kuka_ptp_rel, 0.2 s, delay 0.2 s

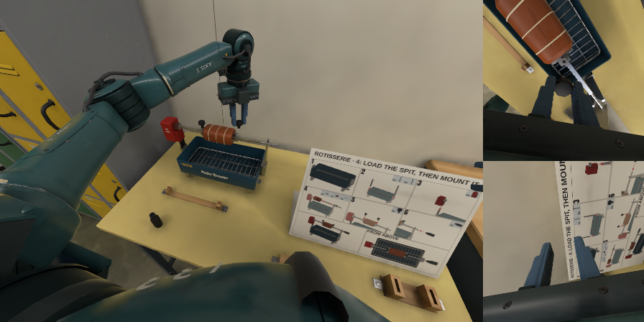R joints 79 95 -65 137 72 -58 -51, 429 -320 361, 75 14 -65, -63 -13 -76, 30. L joints 88 26 -73 65 -98 104 77, 580 188 292, -1 0 -100, 64 -77 -1, 23. Torso joints 481. Base. Head 18 44. Camera 107 26 593, 68 22 -69, 31 -95 0

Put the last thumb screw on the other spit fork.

R: PTP_REL {A1 -0.03, A2 -0.11, A3 -0.02, A4 -0.08, A5 -0.05, A6 -0.03, A7 0.00}
L: PTP_REL {A1 -0.01, A2 -0.12, A3 -0.01, A4 -0.45, A5 0.03, A6 0.01, A7 -0.11}
L: GRIP(0.0)
